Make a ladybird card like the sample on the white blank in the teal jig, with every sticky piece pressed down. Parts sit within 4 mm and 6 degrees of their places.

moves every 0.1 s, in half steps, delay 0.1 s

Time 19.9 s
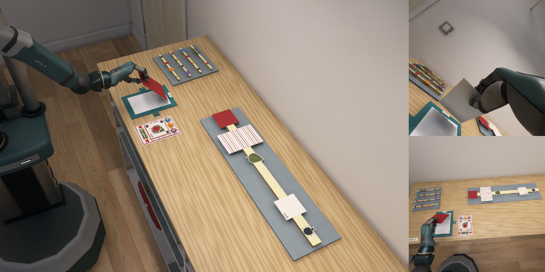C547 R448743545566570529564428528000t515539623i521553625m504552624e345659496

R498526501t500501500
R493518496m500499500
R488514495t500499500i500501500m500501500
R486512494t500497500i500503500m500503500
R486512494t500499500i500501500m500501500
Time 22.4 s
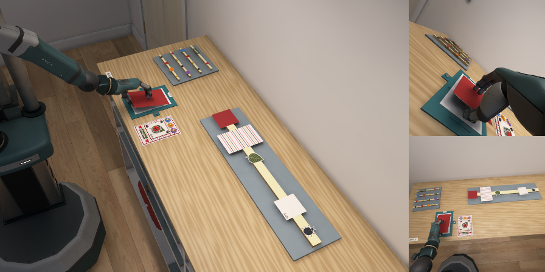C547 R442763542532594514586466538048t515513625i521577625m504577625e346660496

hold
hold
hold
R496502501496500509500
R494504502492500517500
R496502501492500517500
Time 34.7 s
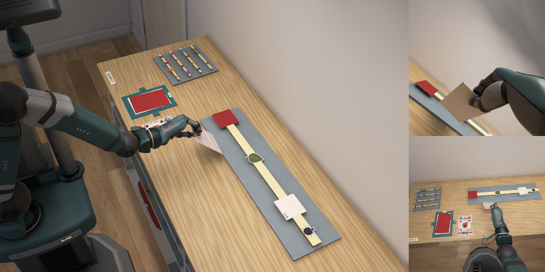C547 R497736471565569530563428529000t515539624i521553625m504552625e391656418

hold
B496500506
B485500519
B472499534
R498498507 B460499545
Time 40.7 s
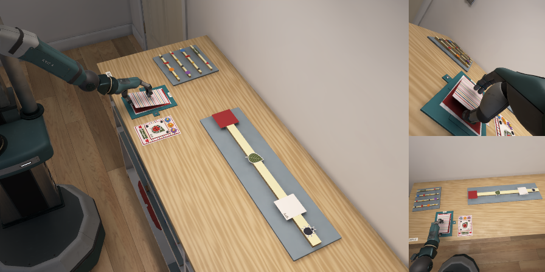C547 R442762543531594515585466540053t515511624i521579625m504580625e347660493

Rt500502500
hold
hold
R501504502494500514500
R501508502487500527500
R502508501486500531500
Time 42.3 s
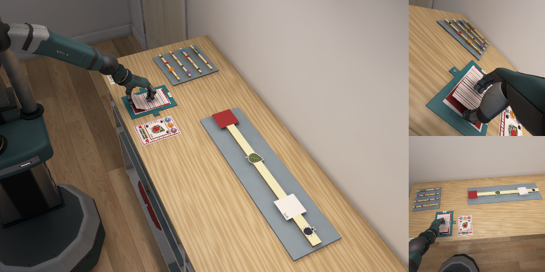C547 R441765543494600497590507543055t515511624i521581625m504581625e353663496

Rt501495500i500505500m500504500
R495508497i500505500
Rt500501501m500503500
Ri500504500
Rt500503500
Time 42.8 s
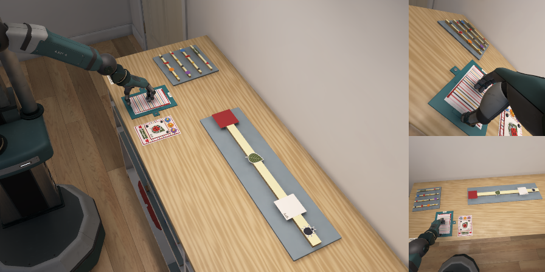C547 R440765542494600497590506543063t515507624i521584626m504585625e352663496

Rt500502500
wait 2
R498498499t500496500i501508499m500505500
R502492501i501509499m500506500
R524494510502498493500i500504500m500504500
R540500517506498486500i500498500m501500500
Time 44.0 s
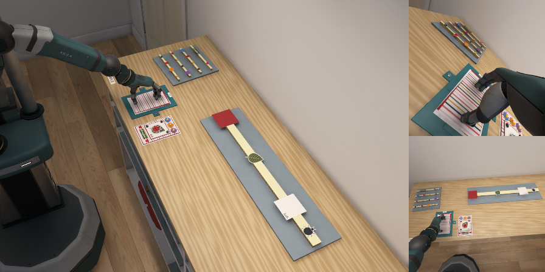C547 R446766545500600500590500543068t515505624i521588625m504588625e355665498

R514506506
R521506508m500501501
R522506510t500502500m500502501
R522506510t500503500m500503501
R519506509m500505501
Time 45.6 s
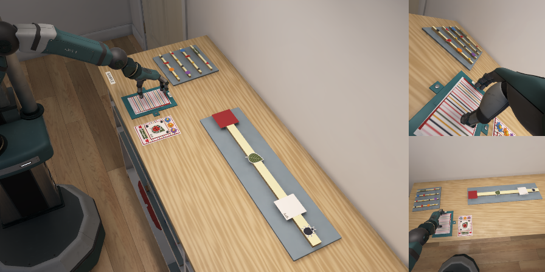C547 R453757548501600500590499543072t515504624i521590625m504593625e356666498

R500474500
R500490500m500499500
hold
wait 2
Rt501498500i499503500m500494499
Rt500493501i497508501m500477491
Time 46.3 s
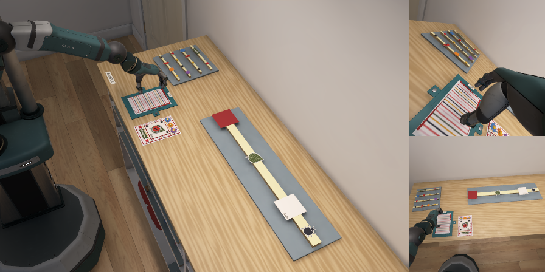C547 R453754548501600500590499543071t515503624i521590625m504590625e355665498

Rt500488500i495512500m501458469
Rt500487498i495509499m502461455
Ri497507498
hold
Rm500498493
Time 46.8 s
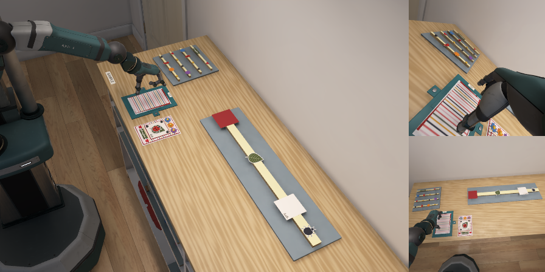C547 R453754548501600500590499543069t515489623i516603625m506544581e355665498

Rm500500495
hold
hold
hold
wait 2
R528500481502506499500t500511502i499490502
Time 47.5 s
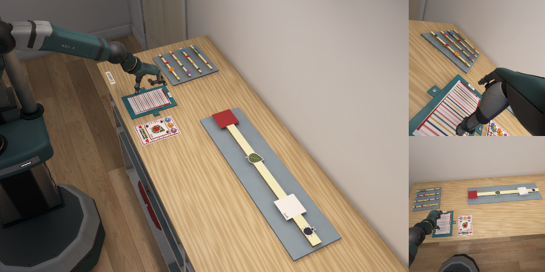C547 R453754548501600500590499543071t515488623i516605624m506543575e355665498

R559500460502512499500i499489502
R582500447502514499500t500510501i499493501
R590498443499516498500t500506500i500496499
R592498438499516498500t500501500i500501500
R594500435499514498500t500507501i500493501m500500499
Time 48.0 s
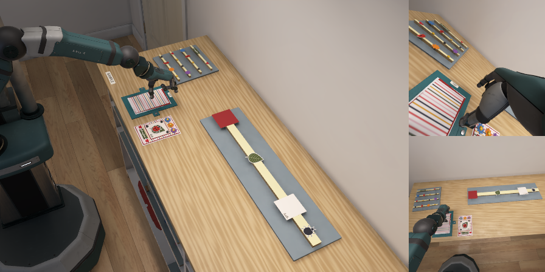C547 R471754537501600501595499532053t515500624i515594625m506543575e367673496

R592500438499514498500t500501500i500498500m500500499
R592498438499514498500m500501500
R590498438499512498500m500500501
R585500442499512498500
R573500452501510498500
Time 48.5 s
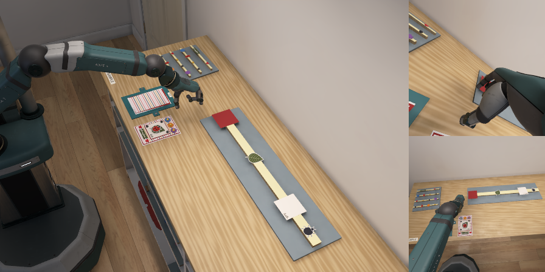C547 R495754521501600500598499521051t515502624i515592625m506544574e383689492

R557498460501508498500
R533498476
hold
hold
hold
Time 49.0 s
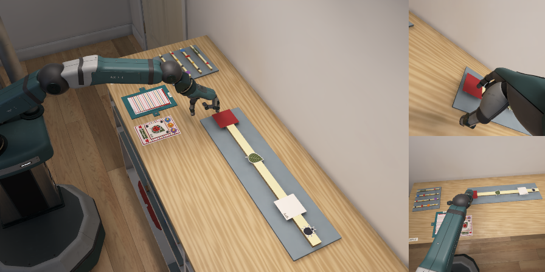C547 R505754515502600501599498516051t515501624i515592625m506544575e389698491

hold
B501500500
B507500504
B519500511
B533500517
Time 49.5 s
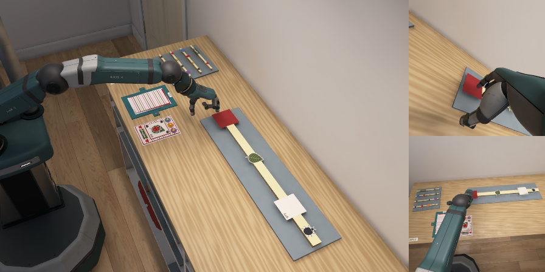C547 R506754517502600501598497518051t515501624i515592625m506544575e390697490

R501500498500500500500 B545500519
B554501525
B560501532
R499500502 B562501534
R500500500 B562501534
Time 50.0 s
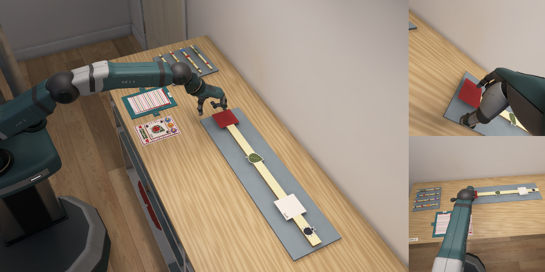C547 R515754515502600501596497529051t515501624i515592625m506544575e404697475

B559501533
B552500530
B542500525
B530499519
R500500500 B517499511
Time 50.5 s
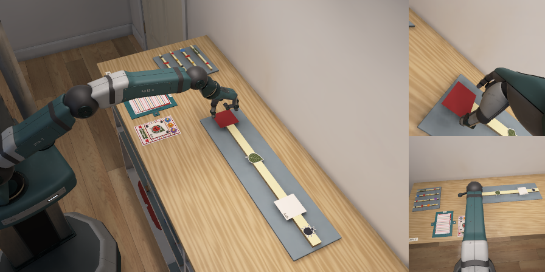C547 R525754514502600502592497540051t515501624i515592625m506544575e418697463

hold
R498498501
hold
hold
hold
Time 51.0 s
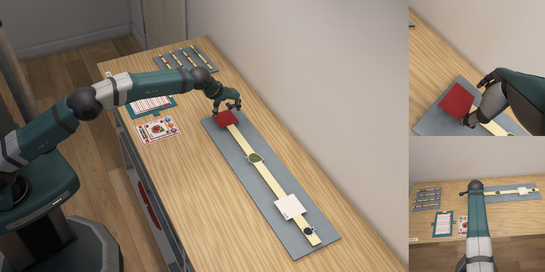C547 R526754514502600501591497540051t515501624i515592625m506544575e419697462

hold
R495518510500498500500t500495500i500505500 B500500500
R492536517500496500500
R492540517
R495536510500498500500
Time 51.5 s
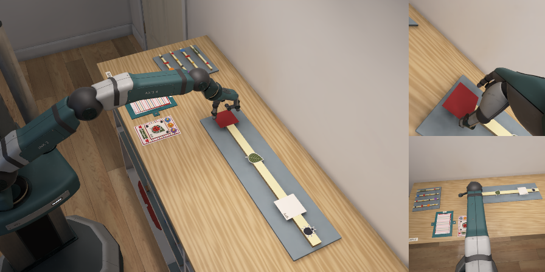C547 R525758517502600501591498542058t515497624i515597625m506544575e419698463

R497530505
R499526502
R498516501
hold
R500498500
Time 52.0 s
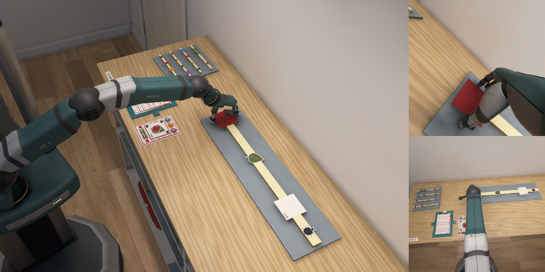C547 R524765518502600501590498543059t515496624i515597625m506544575e419700464

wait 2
Rt500507500i500494500
Rt500503500i500498500m500500499
Rt500505501i500496501m500500497
Rt500505500i500496500m500500499
Rt500504500i500496500m500500501
Rt500499500i500502500
R500498500t500502500i500499500m500500499
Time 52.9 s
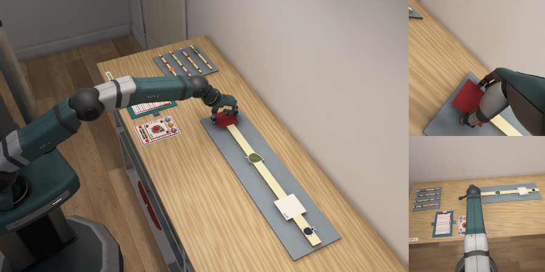C547 R524765518502600501590498543051t515502624i515593626m506543574e419700464

Rm500500497
Ri500497500
Rt500504500i500497500m500500497
R500494500t500505500i500496500m500500497
R498474501
R490454503500498500500m500500498
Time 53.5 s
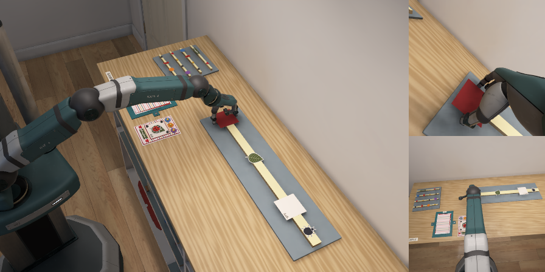C547 R524764518502600501590498543050t515503624i515592625m506544570e419699464

R462456507500496500500
R435470513500494500500
R412484519498492501500
R398492521499490502500
R392496523499488502500
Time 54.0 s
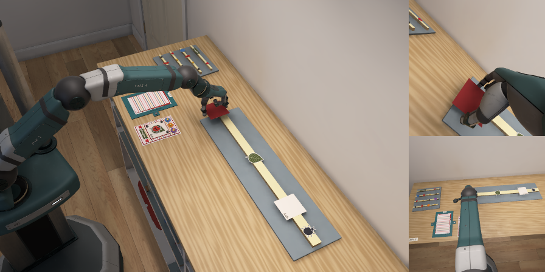C547 R509756521502600501588497547049t515503624i515592625m506544568e407682462

R390496524499488502500
R391496525499488502500
R391496527499486502500
R395496526499486502500
R398496523499486502500
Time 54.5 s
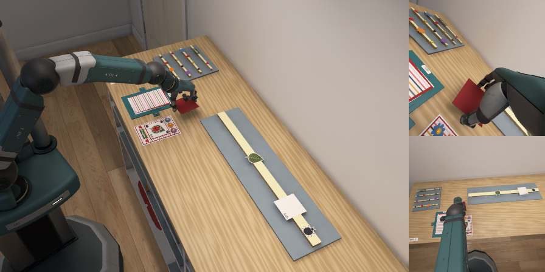C547 R480755527501600501582498558049t515503624i515592625m506544568e390668459

R412496521499488502500
R430496518501490502500
R460500512
hold
R497500503
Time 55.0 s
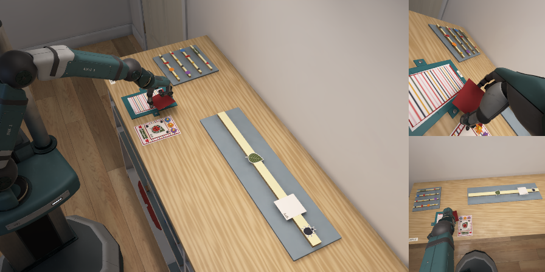C547 R463754530501600501577499564049t515503624i515592625m506544568e382663458

hold
hold
hold
B497500498
B488500492
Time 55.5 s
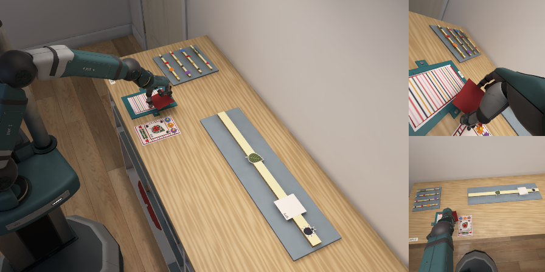C547 R463754531500600501577499564049t515503624i515592625m506544568e382663458

B475500484
B461501477
R500500500 B451501470
B443502466
B439502463
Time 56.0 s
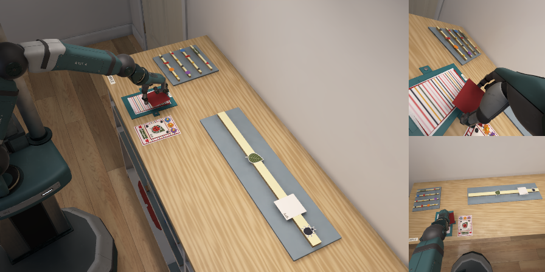C547 R457754536500600501582499557049t515503624i515592625m506544568e370663471

B437502462
B438502463
B442502465
B450502471
B461501477
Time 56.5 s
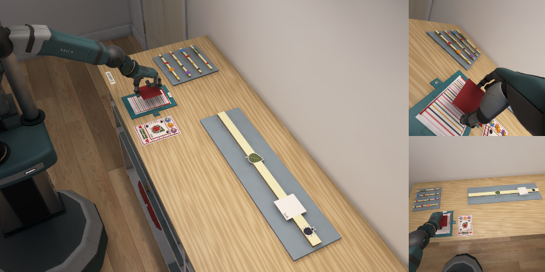C547 R450754545501600500589499545049t515503624i515592625m506544568e355663492

B472501485
R500500500 B485500492
hold
hold
hold
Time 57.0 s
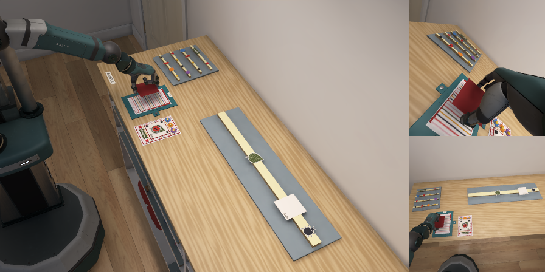C547 R448754548500600500590499543049t515503624i515592625m506544568e352663498

hold
hold
hold
R503522495
R504542493
R504546493501502502500
